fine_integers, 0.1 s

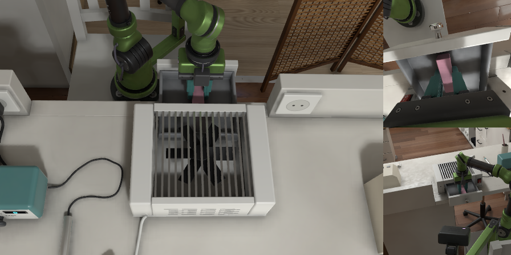R 270 -29 46, 7 -7 -100, 71 71 0, 25. Camera 568 -419 842, -28 35 -89, 72 69 5
26990,-2912,4588,11636,28194,-611,2528

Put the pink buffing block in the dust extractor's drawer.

26972,-2887,4131,11657,28176,-590,4228
